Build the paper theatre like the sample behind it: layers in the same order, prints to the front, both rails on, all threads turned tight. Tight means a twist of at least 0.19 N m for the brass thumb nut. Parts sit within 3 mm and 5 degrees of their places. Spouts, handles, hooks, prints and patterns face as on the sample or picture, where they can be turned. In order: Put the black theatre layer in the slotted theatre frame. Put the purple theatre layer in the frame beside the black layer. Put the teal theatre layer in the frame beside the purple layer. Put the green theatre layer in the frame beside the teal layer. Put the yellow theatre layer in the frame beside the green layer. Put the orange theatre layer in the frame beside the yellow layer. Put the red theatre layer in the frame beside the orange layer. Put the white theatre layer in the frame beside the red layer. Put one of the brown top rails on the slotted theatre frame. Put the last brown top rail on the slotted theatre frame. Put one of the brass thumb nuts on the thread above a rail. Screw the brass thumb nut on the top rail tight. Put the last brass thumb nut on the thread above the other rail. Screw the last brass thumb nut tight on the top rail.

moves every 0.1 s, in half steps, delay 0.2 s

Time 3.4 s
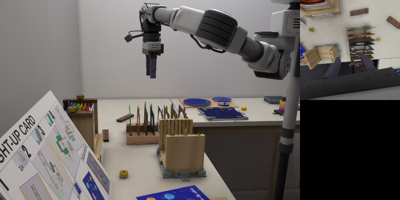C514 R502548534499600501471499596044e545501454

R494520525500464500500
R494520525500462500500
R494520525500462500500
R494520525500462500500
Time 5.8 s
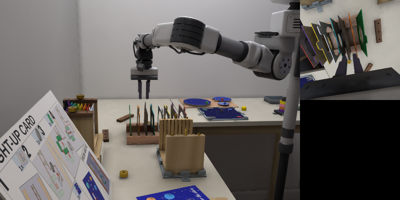C514 R495575560499600500400499491019e529506476

R502508496502500499500
R506518494
R506528494503498501500
R505530497
R502526499
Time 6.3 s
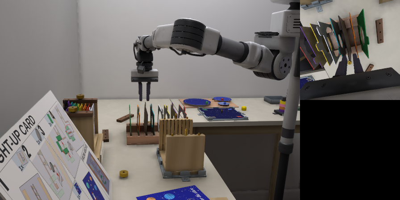C514 R496579559499600502400499490019e529507474

R500520500
R500512500
hold
hold
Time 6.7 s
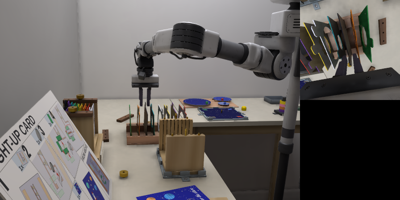C514 R496583559499600502400499490019e529509474

hold
R500500500500500500481
hold
hold
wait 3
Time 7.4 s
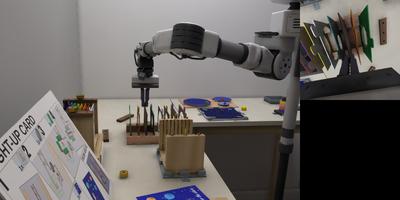C514 R496583559499600502400499490001e529510474

R500492500
R500478500
R500458500
R500438500
R500420500
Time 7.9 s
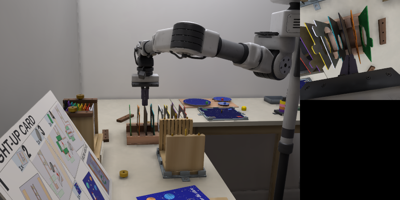C514 R496580559499600502400499490001e529507474

R499408498
R500400500e505484501
R500396500e502490503
R503406486
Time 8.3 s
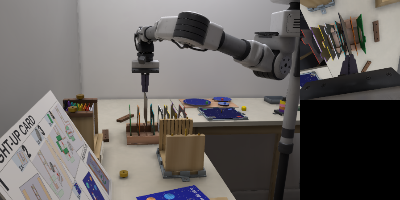C514 R496562559498600502400499490001e532501474

R509416462
R519438435
R525464415
R526484405499502498500
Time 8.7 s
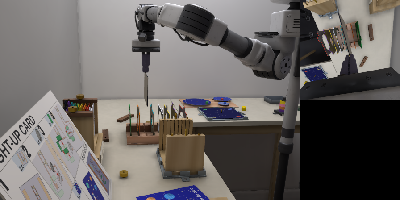C514 R498542553499600502400499490001e537495468

R527494402
R529500401
R529502401
R529502401
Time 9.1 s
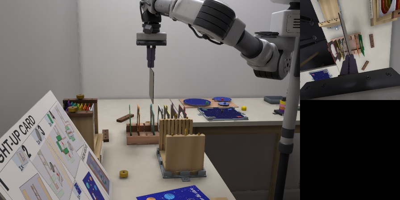C514 R503538532499600502400499491001e550497451

R529500401e579502441
R527502402e582502446
R528504404
R523516418
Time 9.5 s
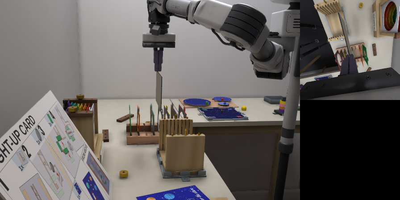C514 R510539511499600502400499491001e566499438

R516532441
R510542466497500499500
R503542486
R501532497
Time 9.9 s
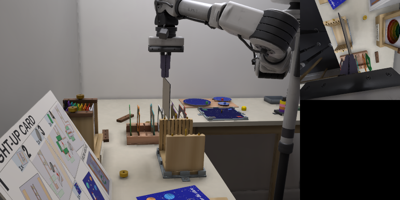C514 R514545494499600501400499491001e577505430

R500516500
R500504500
hold
hold
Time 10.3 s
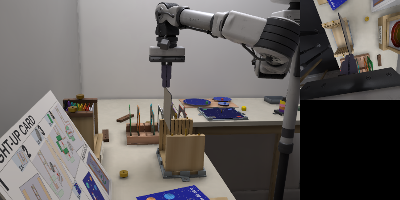C514 R514549494499600501400499491001e577507430

hold
R499508498502500499500
R500514496
R499520498
R500526500
R500542500
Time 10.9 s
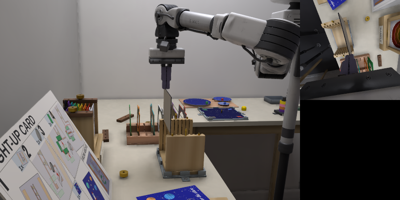C514 R514551493499600501400499491001e577509429

R500560500
R500574500
R500582500
R500578500501500502500
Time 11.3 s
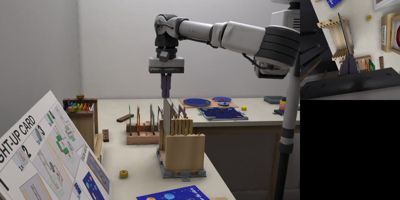C514 R514564494499600501400499491001e577515428

R500566500
R500546500
R500526500
R500512500
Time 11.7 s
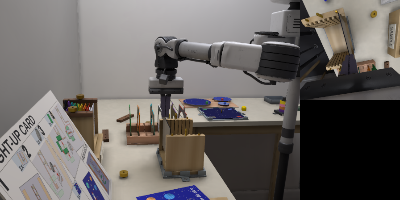C514 R514577494499600502400499491001e577522427

hold
hold
hold
R500500500500500500517
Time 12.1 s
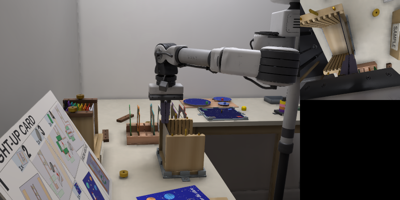C514 R514580494499600502400499491001e577522427

hold
hold
hold
hold
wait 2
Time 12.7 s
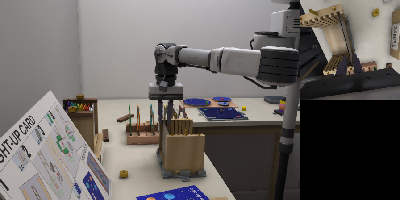C514 R514580494499600502400499491018e577522427

hold
hold
R500484500
R500468500
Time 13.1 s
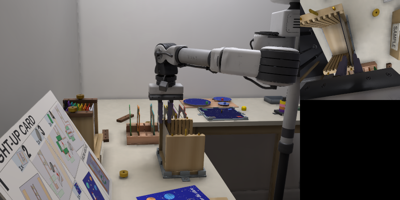C514 R514580494499600502400499491018e577522427

R500450504
R503440517
R509454550
R517478583
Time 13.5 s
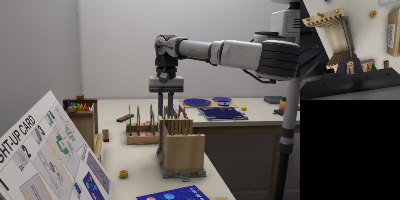C514 R514570495498600502400499491018e577517428

R519494601
R520502602
R521506600
R522506601500500500500
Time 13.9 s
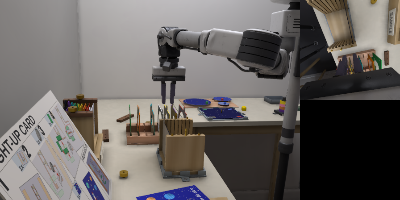C514 R518567515499600502400499491018e563512435

R520506602
R519506601
R520508598
R519510594500500500500
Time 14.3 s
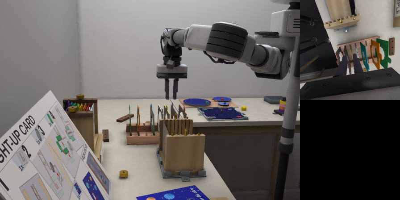C514 R523568537499600501400499491018e547509449

R516520584e442502575
R514532569e453514561
R509538541
R504534519
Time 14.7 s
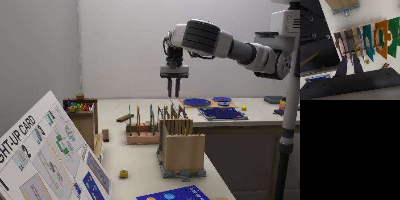C514 R527573556499600501400499491018e534509465

R500522504
hold
R500502500
hold
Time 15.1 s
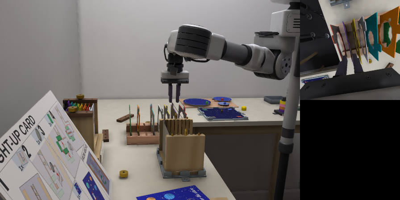C514 R527578558499600501400499491018e532511467

hold
R500510500
R498518501
R500522500499500498500
R500520500
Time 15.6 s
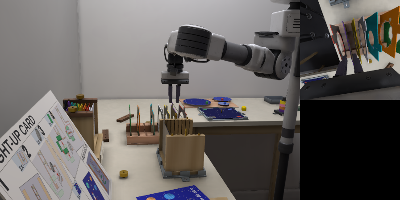C514 R527580558499600501400499491018e532512467

hold
R499504498
hold
R500500500
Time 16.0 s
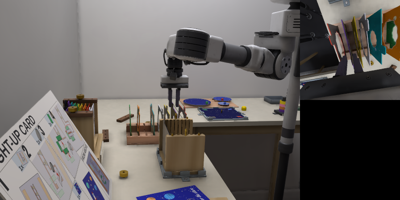C514 R527583558500600501400500491018e531513467

R501500502500500500482
hold
R500500500
hold
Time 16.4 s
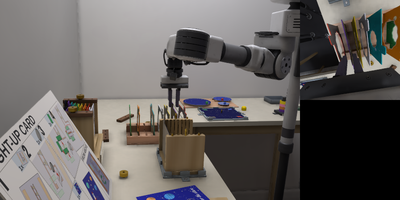C514 R527583558500600501400500491018e531513468

hold
hold
R500496500
R500484500
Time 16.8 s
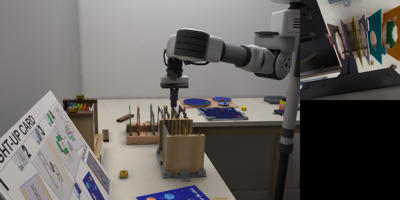C514 R527583558500600501400500491002e531513468

R500470500
R499448498
R500428500
R500412500
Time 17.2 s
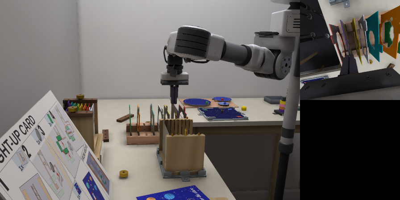C514 R527576558499600501400500491002e532510467

R500402500
R500398500
R500398496
R495410473
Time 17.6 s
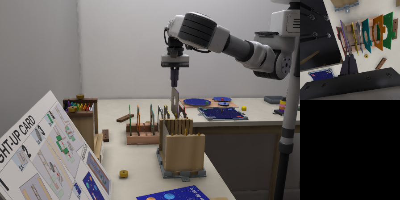C514 R527556558499600501400500491002e535501467

R492428444
R489454420
R487474405
R487490398
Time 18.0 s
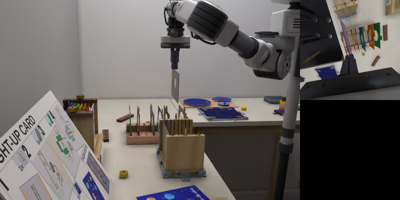C514 R525540547499600501400499491002e543497459

R486498396
R486502396e568518435
R486502396e580502440
R487500398e578502448
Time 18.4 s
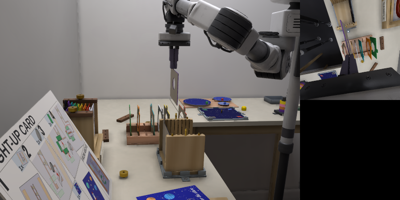C514 R522538525499600501400500491002e556502443

R487500398e583496455
R486502399e578498462
R486506403e571496471
R489524425e560494480
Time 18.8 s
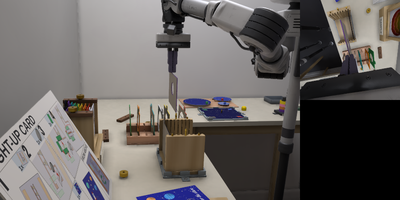C514 R519539502499600501400499491002e574502433

R493540450498498501500
R497544476
R499538494
R500524500
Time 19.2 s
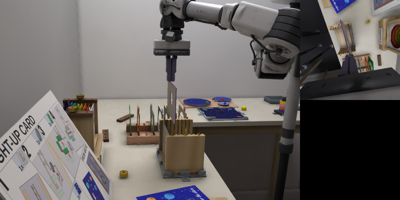C514 R518546490499600500400499490002e583504429

R500508500
hold
R500500500
hold
hold
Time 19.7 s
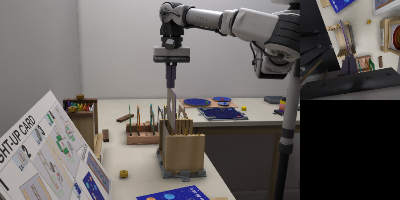C514 R518549490499600500400499490002e583505428

R500508500
R500516500500502500500
R502520499
R502524499
R500540500
R498558501
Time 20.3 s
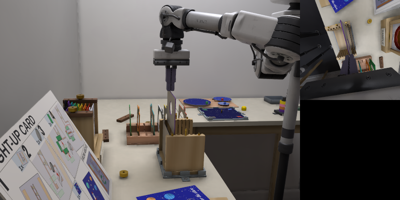C514 R518552490499600500400499491002e583507428

R498574501
R500584500
R500580500
R500568500
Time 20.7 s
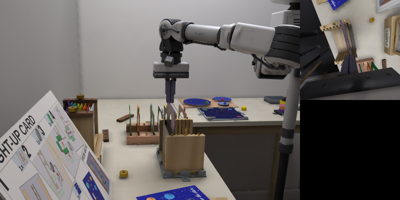C514 R518568490499600500400499491002e582514426

R500548500
R500528500
R500514500
hold
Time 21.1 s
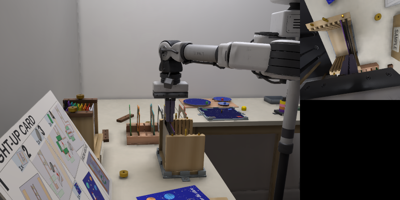C514 R518579490499600500400499491002e582520425

hold
R500500500502500499516
hold
R500502500500500500500
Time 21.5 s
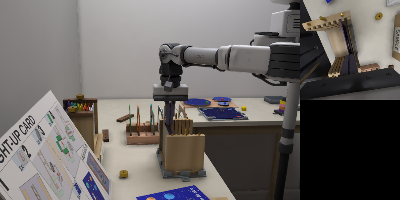C514 R518580490499600500400499491002e582520425

hold
hold
hold
hold
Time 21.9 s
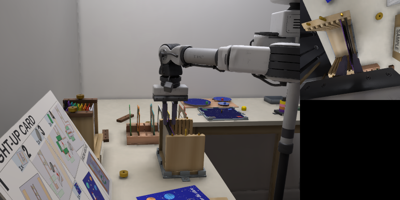C514 R518580490499600500400499491018e582520425

hold
R500486500
R500468500
R498450504
R497440514
R490452546
